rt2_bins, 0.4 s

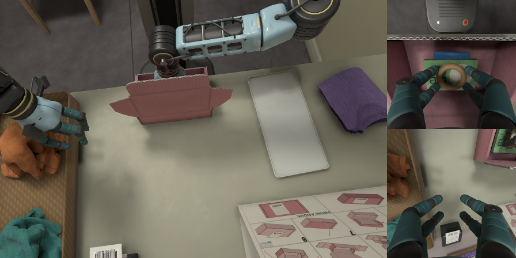R 482 -243 947, 17 26 -95, -4 97 25, 31, tips 18 -23 131, 19 24 131, -19 23 131, -19 -23 132. L 341 -4 828, 2 0 -100, 1 100 0, 44, tips 19 31 131, 19 -30 131, -19 -29 131, -19 30 131. Base. Camera 694 28 1507, -33 2 -94, 12 99 -2

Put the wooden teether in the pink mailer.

0 128 128 128 128 128 128 185 128 128 128 128 128 128 128 128 128 128 128 128 128 128 128 128 128 128 127 128 135 128 128 120 129 128 120 129 128 136 129 128 128 128
